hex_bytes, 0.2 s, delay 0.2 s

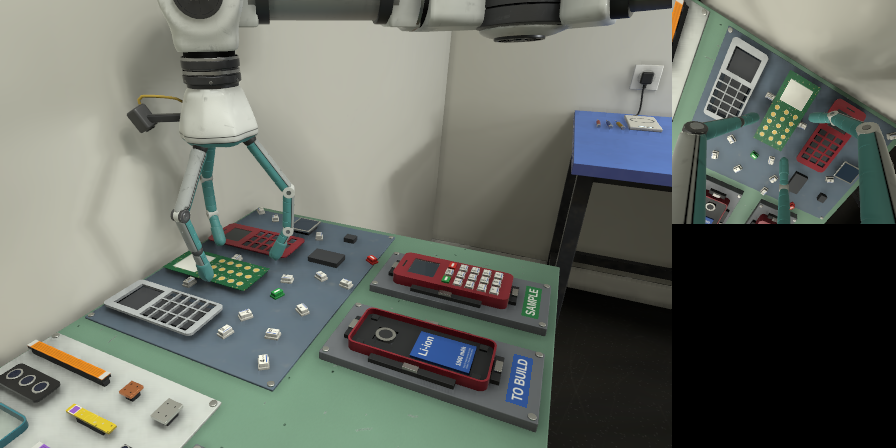R -129 272 493, 1 100 0, 44 0 90, 86, tips 0 -49 199, 43 25 199, -43 25 199. Base. Camera 1105, 0 43 90, 100 1 0

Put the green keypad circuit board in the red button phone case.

7FB804820800800800818800800800800800800800800800800800800
